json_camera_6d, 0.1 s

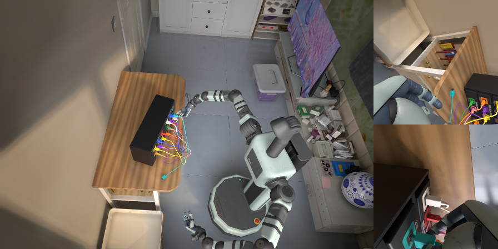R -78 -74 1899, -89 33 -32, 0 69 72, 2, tips 8 28 104, 13 49 106, 5 37 55, -8 36 49. L 5 509 1429, -24 -90 36, 57 -44 -70, 15, tips 12 -20 105, 13 -59 106, 6 -37 62, -8 -34 55. Base. Camera 1658, 5 -55 -83
{"right": {"position": [-0.078, -0.074, 1.899], "rotation": [-0.456, -0.639, 0.619, 0.002, 0.695, 0.719], "gripper": 0.002, "thumb": [0.008, 0.028, 0.104], "index": [0.013, 0.049, 0.106], "middle": [0.005, 0.037, 0.055], "ring": [-0.008, 0.036, 0.049]}, "left": {"position": [0.005, 0.509, 1.429], "rotation": [-0.789, -0.037, -0.613, 0.565, -0.435, -0.701], "gripper": 0.015, "thumb": [0.012, -0.020, 0.105], "index": [0.013, -0.059, 0.106], "middle": [0.006, -0.037, 0.062], "ring": [-0.008, -0.034, 0.055]}, "base": [0.000, 0.000, 0.000]}

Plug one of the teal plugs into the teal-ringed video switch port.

{"right": {"position": [-0.080, -0.074, 1.899], "rotation": [-0.456, -0.639, 0.619, 0.002, 0.695, 0.719], "gripper": 0.001, "thumb": [0.011, 0.035, 0.103], "index": [0.014, 0.041, 0.104], "middle": [0.005, 0.037, 0.055], "ring": [-0.008, 0.036, 0.049]}, "left": {"position": [0.004, 0.509, 1.429], "rotation": [-0.789, -0.036, -0.614, 0.566, -0.434, -0.701], "gripper": 0.015, "thumb": [0.012, -0.020, 0.105], "index": [0.013, -0.059, 0.106], "middle": [0.006, -0.037, 0.063], "ring": [-0.008, -0.034, 0.056]}, "base": [0.000, 0.000, 0.000]}
